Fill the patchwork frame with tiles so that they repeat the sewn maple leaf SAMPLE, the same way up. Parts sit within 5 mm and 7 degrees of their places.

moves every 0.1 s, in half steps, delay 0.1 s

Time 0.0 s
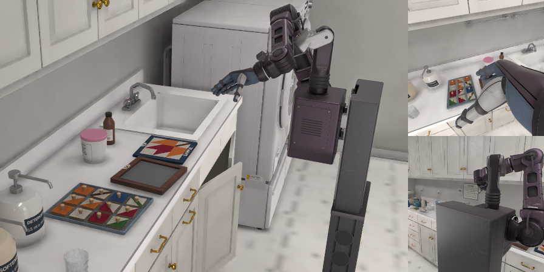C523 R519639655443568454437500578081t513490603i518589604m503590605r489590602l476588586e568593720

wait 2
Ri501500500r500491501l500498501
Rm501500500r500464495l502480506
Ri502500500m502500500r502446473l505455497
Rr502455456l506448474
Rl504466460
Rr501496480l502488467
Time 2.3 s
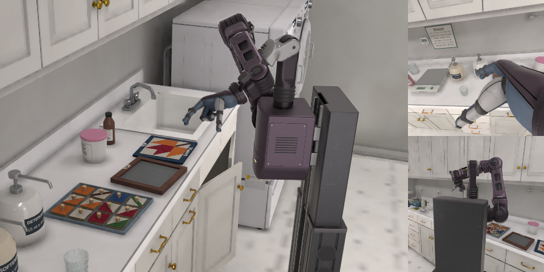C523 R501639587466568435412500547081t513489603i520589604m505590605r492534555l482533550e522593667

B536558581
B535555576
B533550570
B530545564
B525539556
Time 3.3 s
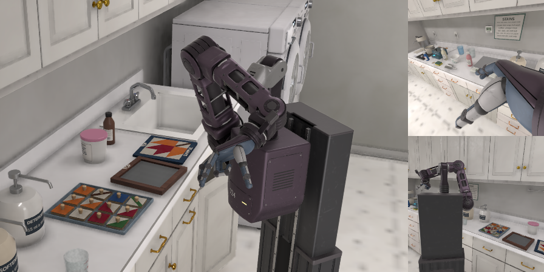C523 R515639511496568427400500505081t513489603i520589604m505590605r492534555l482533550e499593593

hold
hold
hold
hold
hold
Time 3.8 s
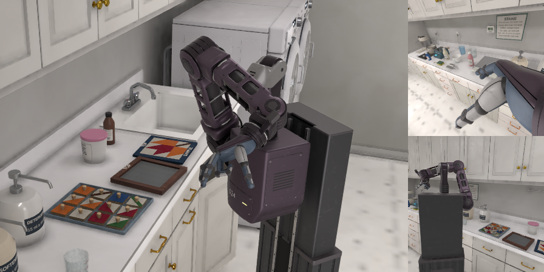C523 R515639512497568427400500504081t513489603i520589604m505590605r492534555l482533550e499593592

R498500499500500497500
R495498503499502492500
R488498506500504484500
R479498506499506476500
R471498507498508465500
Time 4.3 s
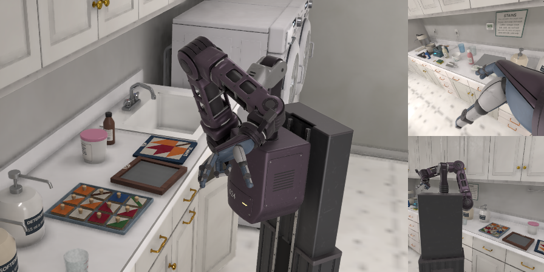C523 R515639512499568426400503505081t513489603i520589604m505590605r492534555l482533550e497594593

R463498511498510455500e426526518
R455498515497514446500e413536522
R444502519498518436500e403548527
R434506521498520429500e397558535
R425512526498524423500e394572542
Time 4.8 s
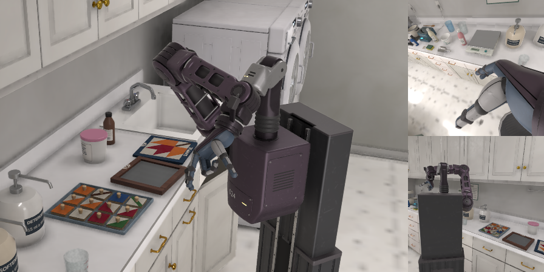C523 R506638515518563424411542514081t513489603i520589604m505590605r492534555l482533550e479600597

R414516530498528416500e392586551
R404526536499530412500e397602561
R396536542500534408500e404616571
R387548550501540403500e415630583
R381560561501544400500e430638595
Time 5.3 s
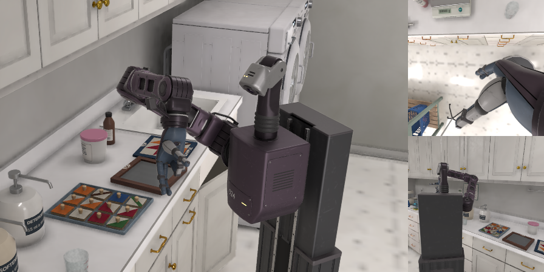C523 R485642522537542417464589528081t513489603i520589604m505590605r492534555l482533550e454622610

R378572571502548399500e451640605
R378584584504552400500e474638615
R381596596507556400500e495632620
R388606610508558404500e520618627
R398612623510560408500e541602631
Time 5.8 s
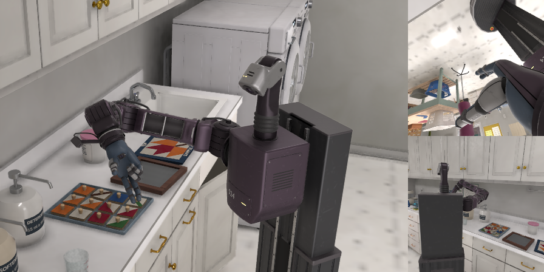C523 R455659540523516404553580526081t513489603i520589604m505590605r492534555l482533550e444655636

R408616636512562412500e559582633
R420612649514564419500e573554629
R433612659516566423500e584528625
R446598665518566430500e587502612
R459586665520564437500e588482597
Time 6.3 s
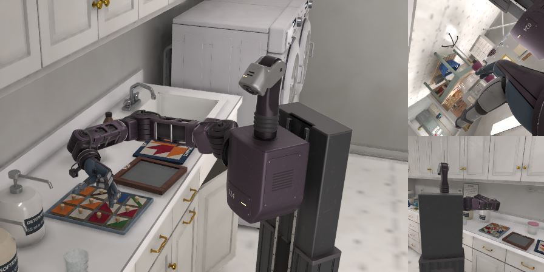C523 R431687574484523404597521489081t513489603i520589604m505590605r492534555l482533550e458672667

R470570664523560444500
R480556661525558451500
R486540651524554458500
R492526637525552463500
R493510623525546469500e545420521
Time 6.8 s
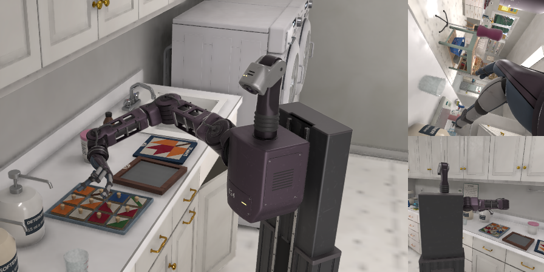C523 R422704614457552427580485442081t513489603i520589604m505590605r492534555l482533550e477662686

R496500610524542473500e532414508
R495492591523536478500e523418498
R495486576521530484500e516432493
R495484563519526487500e509442489
R495484547516520490500e506450487
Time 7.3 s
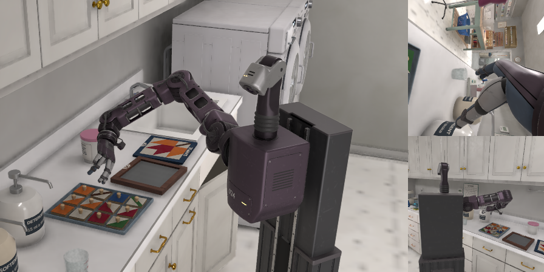C523 R421705640450574455552484416081t513489603i520589604m505590605r492534555l482533550e485644689

R495486535513516493500e501458486
R497490523509512495500e499472489
R499492514505508497500e499482492
R499494507504504498500
hold
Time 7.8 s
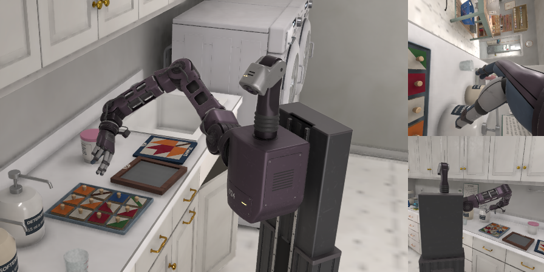C523 R419702650450581469540490409081t513489603i520589604m505590605r492534555l482533550e486634686

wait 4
R503500497
hold
hold
hold
R494504511503504497500t500512501i500486501m500488500
R485508524506510492500i500485501
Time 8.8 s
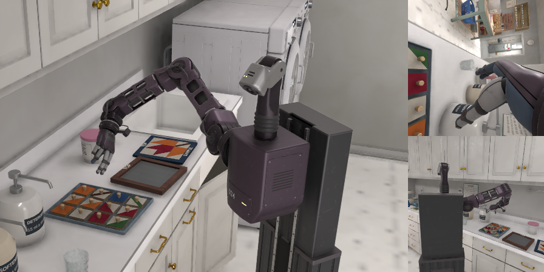C523 R419702650450581470540490409081t513490603i520589604m505589605r492534555l482533550e486633685

R475514544510516488500t500513501i500487500m500488500
R467516556514520486500t500511500i500490500m500488500
R465520559515522484500t500512500i500488500m500488500
R470522553515520484500t500512500i500488500m500488500
R477524541513518487500t500511500i500489500m500488500
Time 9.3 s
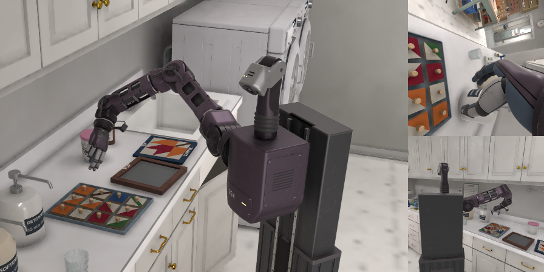C523 R413706662456588484526496403045t513510605i520566606m505569605r492534555l482533550e482635684

R484524529509514492500t500510500i500495500m500495500
R493514515t500503500i500497500m500495500
R498506506t500504500m500497500
R501500498501500498500t501507498i500495499m500494498l500500499
Rt500501500i500499500m500499500l500499500
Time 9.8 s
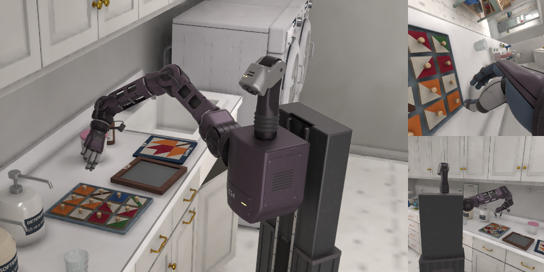C523 R410710668460591492518499402027t513519605i520558605m505559605r492534555l482533550e478639683

Rt499500500m500499500
Rt499498501m500501501
R501508498t500499500
R501524496
R502548494
R503570493500500503500
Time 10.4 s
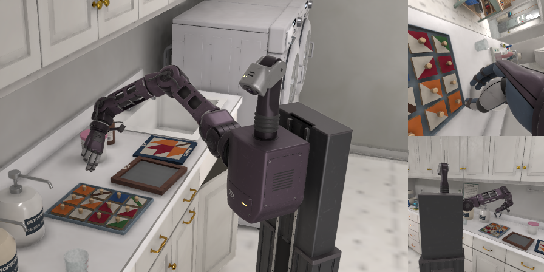C523 R410712668461592492518500402024t512521604i520557605m505558605r492534555l482532550e478640683

R503584493
R503584493
R502572494
R504556495
R503536497
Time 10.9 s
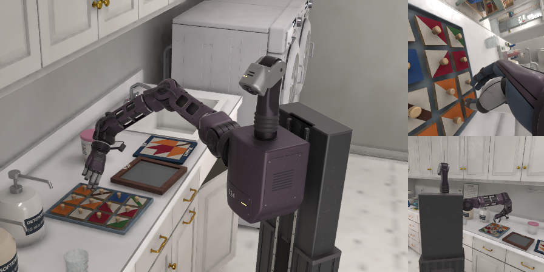C523 R410728667460591492518500402024t513521604i520557605m505558605r492534555l482532550e476653685

R503518497
hold
hold
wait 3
R501496498
hold
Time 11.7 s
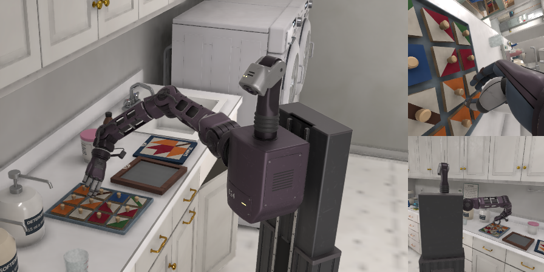C523 R410735667459591492518500402024t513521604i520557605m505558605r492534555l482532550e476658685

hold
hold
R504516498
R506532499501500498500
R506540499
R504532498t500505500i500495500m500495500
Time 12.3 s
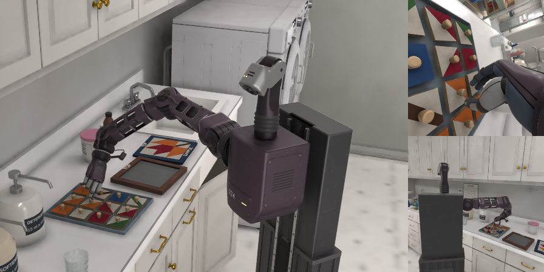C523 R411738667460591493518500402024t513521604i520557605m505558605r492534555l482532550e476661686

R503520497
Ri500494500m500495500
R501502498t500504500i500494500m500494500
Rt500504500i500494500m500495500
Rt500504500i500494500m500494500
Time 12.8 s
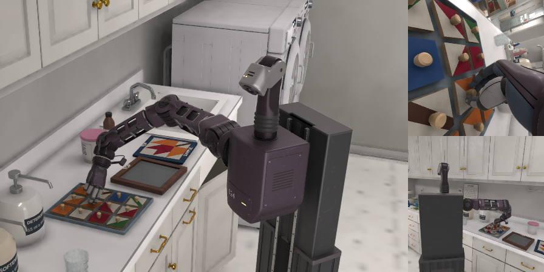C523 R411742667460591493518500402013t513526604i520551606m505552606r492534555l482532550e477666686

Rt500499500i500493500m500498500
R501500498t500504499i500497499m500498499
R501496498t501509497i499497498m500497498r500500498l501500498
R501482498500502500500i499499498
R501464498500506500500t501511498i499497498m500495499r500500497
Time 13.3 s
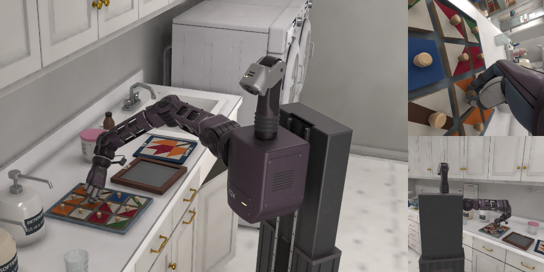C523 R411742667460591493518500402009t513526605i520546607m505548606r492534555l482532550e477666686

R505456497500518500500t500508499l501500498
R510458500500532500500i499495498r500500498
R516466505500542500500t500507498r500500498
R520472511500544500500t500509497m499495497l500501499
R523480513500544500500r500501498l500501499
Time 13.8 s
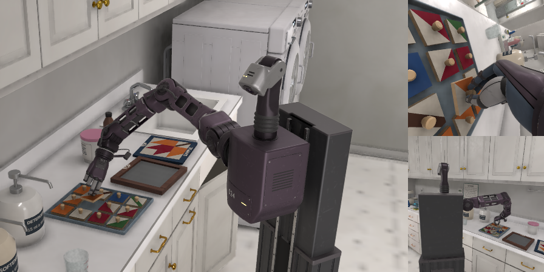C523 R412735667460591498504500400008t513527605i520547606m506548606r492534552l483532547e477649685

R524484515500544500500t501510497i499495499l500501499
R526488516500544500500m500495498r500501498l500501498
R526490516500542500500
R526494516500542500500
R527496517500542500500
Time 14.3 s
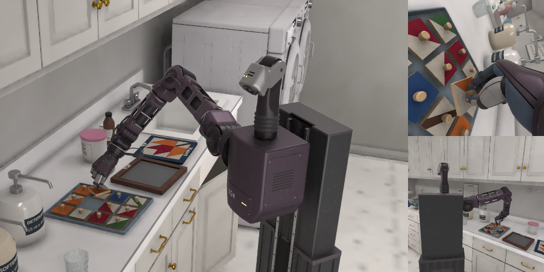C523 R418730672462591514464500407008t513527605i520547606m505548606r492535549l482534545e484640686

R527498517502542501500
R527498517502542501500
R527500514501544498500
R526500516501544498500
R524500515500544500500
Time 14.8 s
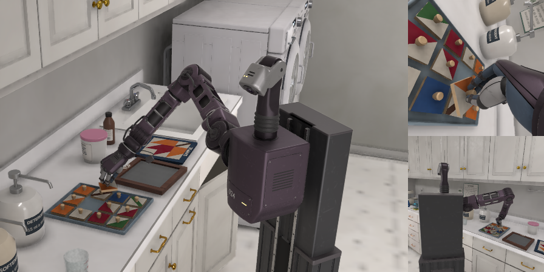C523 R424730677470591527434500425008t513527605i520547606m505548606r492535549l482534544e497642693

R524498515500542500500t501509498
R524498515500542500500t501508498i499496499m500495498
R525498517500544500500
R525498517502544501500t501508498m500496498r500500501l500500501
R525498517502544501500
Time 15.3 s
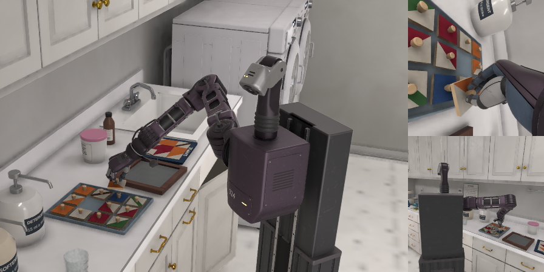C523 R431730682482592536411500454008t513527605i520547606m505548606r492535549l482534544e510651698

R523498516500542500500
R525498517500544500500
R523498519500544500500
R525500517501544498500
R525500517501542498500e506518502
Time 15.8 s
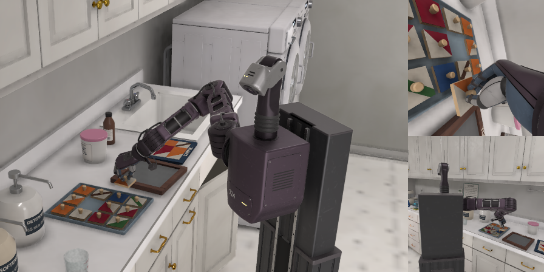C523 R437730687495591540401500488008t513527605i520547606m506548606r492535550l482534545e515656699

R525500517500542500500e500516500
R523500519500544500500e497514500
R523498519500544500500e493508499
R525498517501544498500e494510501
R525498517501542498500e490500500
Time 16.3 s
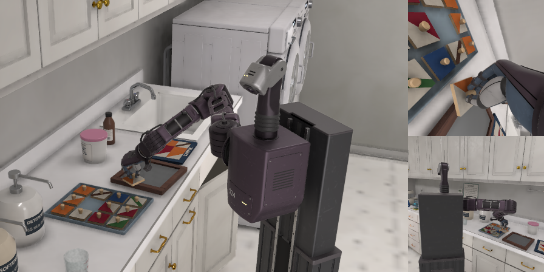C523 R444730692510592539403500524008t513527605i520547606m506548606r492535550l482534545e515659699

R525500517501542498500e478482498
R525500520502544501500e474468497
R525500520502544501500e471470494
R523498519500544500500e469470493
R523498519501542498500e468472492
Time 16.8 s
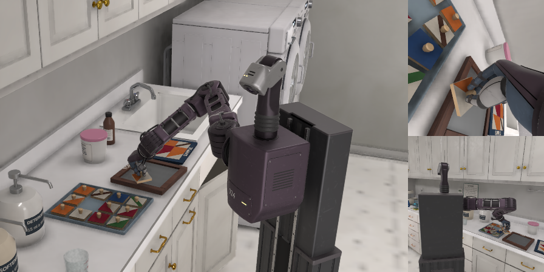C523 R450730697523592533418500557008t513527605i520547606m506548606r492535550l482534545e511655698

R525500520501542498500e472472493
R526502519500542500500e474476491
R525502520500544500500e472476490
R525504520500544500500e472480490
R525508520501544498500e472480490
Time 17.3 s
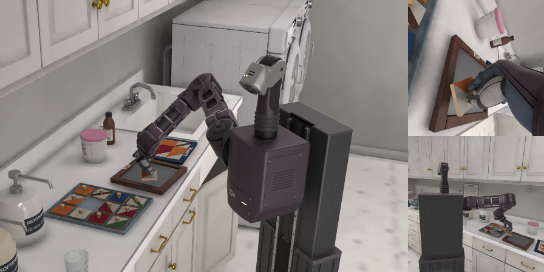C523 R456731701533592523443500582008t513527605i520547606m506548606r492535550l482534545e504649696

R523512519500542500500e466486488
R521516515500542500500e466490488
R515522510500536500500e465498489
R511526506501526498500e466506491
R505518504
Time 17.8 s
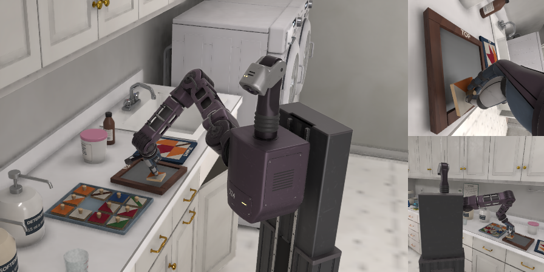C523 R462733705539592511472500596008t513527605i520547606m506548606r492535550l482534545e497646694

R503508500500504500500
hold
R500498497
hold
R498500499500504503500
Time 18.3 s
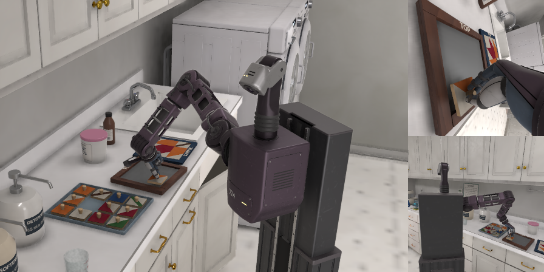C523 R463737706540591508481500598008t513527605i520547606m506548606r492535550l482534545e494646693

R497500500501510508500e491494495
R494500501502510510500
R496500499502506507500e489490494
R498504499
R501510498e487500494
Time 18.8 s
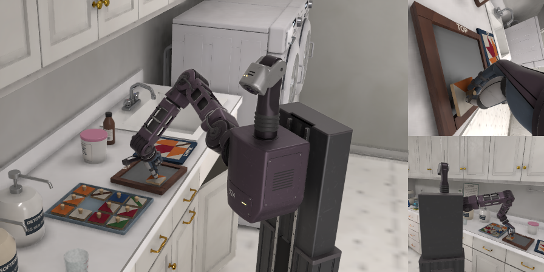C523 R461737706536593507486498599008t513527605i520547606m506548606r492535550l482534545e493645692

R500512497e482502493
R501512496
R501508493
R502506494e493498497
R502502494e491498495
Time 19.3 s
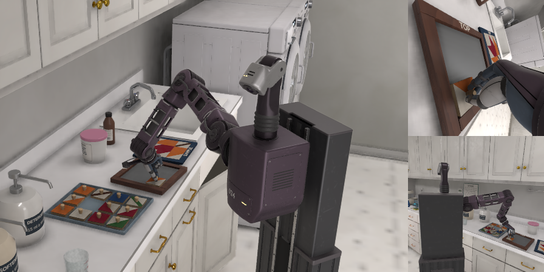C523 R461740706536593507486498599008t513527605i520547606m506548606r492535550l482534545e490645691

hold
Rt501504499i500498499m500498499
Rt500499500i500499500m500499500
Rt500498500i500502500m500502500
R501496498t500496500i500504500m500504500
R501494498t500491499i501515500m500511499r500500501l500500501
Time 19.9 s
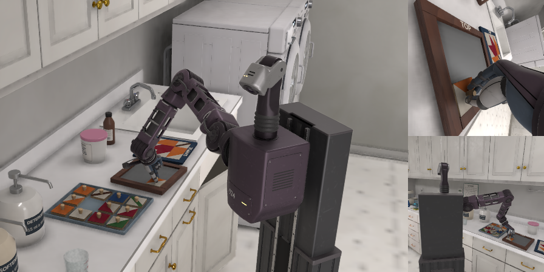C523 R462740706536593507486498599011t513525605i520548606m506549606r492535550l482534545e489645691

R500490497t500493499i499512499m500509499r500500502l500499502
R497478497499498502500t500498500i499507499m500506500l500499503
R491462495499492502500t500501500m500501500l500499503e503470493
R478456492500482500500t500502500i500499500r500500502e500466490
R460462486501470498500
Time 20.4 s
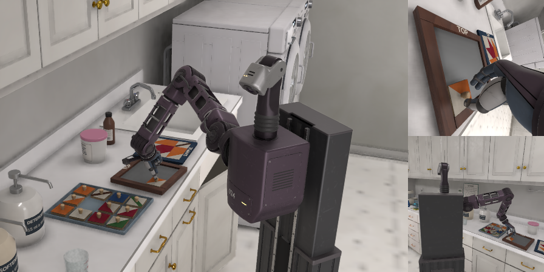C523 R461736706535594507484499599027t513519605i520559605m506559606r492535552l482533548e491641690

R445474482501462498500l501500501
R438484481501458498500r500500502
R438492478501456498500
R438496478500456500500
R438498475500456500500r500499501
